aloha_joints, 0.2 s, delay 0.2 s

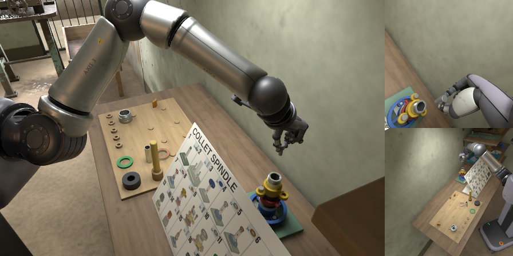R joints 144 23 -85 97 80 -48 -80, 240 -628 288, 0 0 -100, 66 -75 0, 5, tips 12 25 104, 13 49 106, 6 37 59, -8 34 52. Torso joints 845. Base. Camera -279 -522 730, 76 17 -62, 21 -98 -1
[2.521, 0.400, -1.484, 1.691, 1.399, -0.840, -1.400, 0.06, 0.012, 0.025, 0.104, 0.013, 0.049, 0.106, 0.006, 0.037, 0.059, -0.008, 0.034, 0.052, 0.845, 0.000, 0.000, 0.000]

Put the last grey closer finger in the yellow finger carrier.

[2.561, 0.631, -1.431, 1.549, 1.410, -0.834, -1.606, 0.00, 0.014, 0.028, 0.104, 0.013, 0.044, 0.105, 0.006, 0.037, 0.058, -0.008, 0.034, 0.053, 0.845, 0.000, 0.000, 0.000]
